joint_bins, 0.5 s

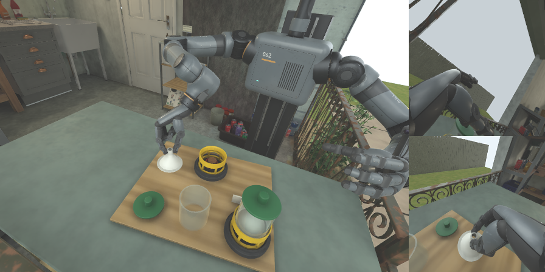R joints 68 56 -60 97 -133 83 -62, 644 -128 917, 31 32 -90, 58 -81 -9, 3, tips 15 32 123, 24 58 125, 6 44 68, -13 40 60. L joints -2 64 -9 111 11 21 124, 574 252 1072, 29 -96 -1, -88 -26 -39, 96, tips 17 13 122, 29 -106 124, 6 -107 125, -18 -107 121. Torso joints 577. Camera 947 170 1286, -69 -41 -60, -57 82 9

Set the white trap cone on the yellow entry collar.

140 120 130 174 135 168 161 0 129 128 127 128 128 128 128 128 126 128 129 127 128 128 128 128 128 128 128 255 128 128 128 128 128 128 128 128 128 128 128 128 128
